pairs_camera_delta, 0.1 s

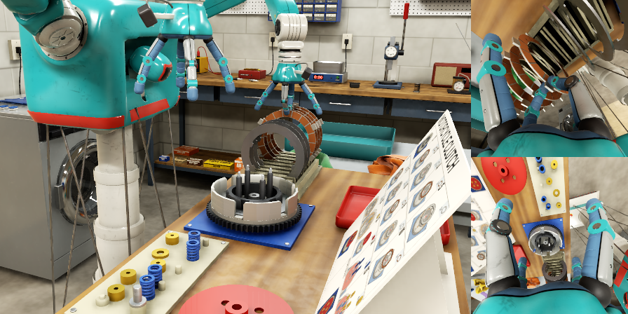R -80 -112 716, -3 96 28, -24 -28 93, 126, tips 0 -73 123, 72 0 123, 0 72 123, -72 0 123. L 139 -123 1196, -1 96 27, -36 25 -90, 0, tips 0 5 122, 85 0 117, 0 -5 122, -84 0 118. Base. Camera 1242, 2 -96 -28

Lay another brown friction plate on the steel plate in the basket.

R: position x=+0 y=+0 z=+0 | L: position x=+0 y=-25 z=-7 thumb thumb_x=+0 thumb_y=-24 thumb_z=-20 index index_x=-6 index_y=+0 index_z=+3 middle middle_x=+0 middle_y=+34 middle_z=-34 ring ring_x=+3 ring_y=+0 ring_z=+2 | base forward=+0 left=+0 turn_left=+0.0
